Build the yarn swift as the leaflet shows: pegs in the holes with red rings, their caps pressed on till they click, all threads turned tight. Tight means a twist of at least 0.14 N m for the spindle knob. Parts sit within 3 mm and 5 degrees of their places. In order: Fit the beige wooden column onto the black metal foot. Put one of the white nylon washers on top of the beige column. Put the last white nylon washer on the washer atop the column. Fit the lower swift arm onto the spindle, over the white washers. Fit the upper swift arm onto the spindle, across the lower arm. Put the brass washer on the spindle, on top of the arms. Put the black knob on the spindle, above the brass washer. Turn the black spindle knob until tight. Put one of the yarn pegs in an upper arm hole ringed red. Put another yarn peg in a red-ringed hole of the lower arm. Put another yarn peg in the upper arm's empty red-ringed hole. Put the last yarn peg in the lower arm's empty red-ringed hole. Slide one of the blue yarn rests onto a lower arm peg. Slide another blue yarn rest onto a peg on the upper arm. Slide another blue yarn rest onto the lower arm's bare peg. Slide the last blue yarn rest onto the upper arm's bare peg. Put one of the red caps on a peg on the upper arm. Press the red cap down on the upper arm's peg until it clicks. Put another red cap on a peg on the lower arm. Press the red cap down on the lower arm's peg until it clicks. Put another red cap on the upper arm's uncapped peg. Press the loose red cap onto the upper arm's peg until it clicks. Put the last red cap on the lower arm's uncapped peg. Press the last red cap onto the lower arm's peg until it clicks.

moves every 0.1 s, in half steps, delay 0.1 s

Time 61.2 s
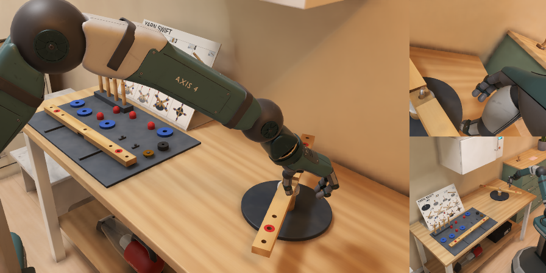C530 R553631421501597524600500499046t515516624i523577625m506578625e449539383

R509508480478476497500
R507512482478474497500
R501522488480476497500
R496530496484478497500
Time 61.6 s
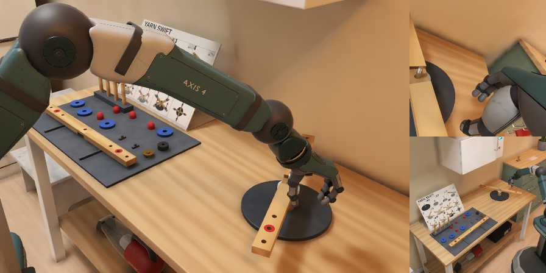C530 R555633416499600506598500520046t515516624i523577625m506578625e452541382

R494538502
R490540505498496498500
R470526508500496500500
R450508511500496500500
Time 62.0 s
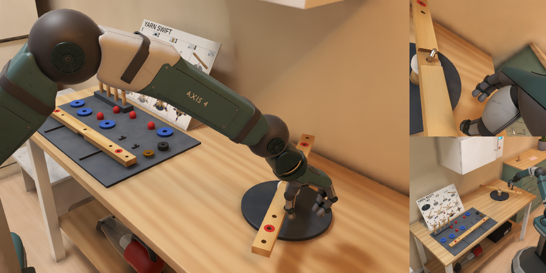C530 R553641416500600500596500528046t515516624i523577625m506578625e454543383

R449498513500496500500
R457498514500496500500
R463500516500496500500
R461500518500494500500
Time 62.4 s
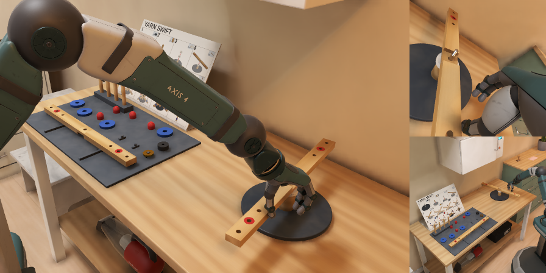C530 R543641419500600500595500531046t515516624i523577625m506578625e448539383

R457500526500492500500
R454500534500490502500
R458500536500492502500
R464500534500492500500
